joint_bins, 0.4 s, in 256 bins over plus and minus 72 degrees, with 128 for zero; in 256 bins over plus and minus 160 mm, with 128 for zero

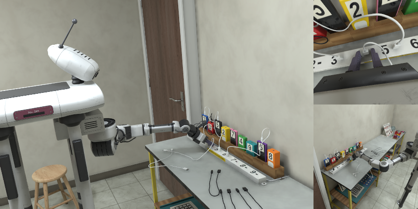R joints -68 78 90 83 -60 -43 -24, 929 248 53, 75 1 -67, 1 -100 0, 30. Torso joints 612. Base. Camera 29 -1390 822, 32 91 -26, 93 -35 -10

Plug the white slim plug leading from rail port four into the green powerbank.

123 129 127 136 129 125 126 69 128 128 128 128
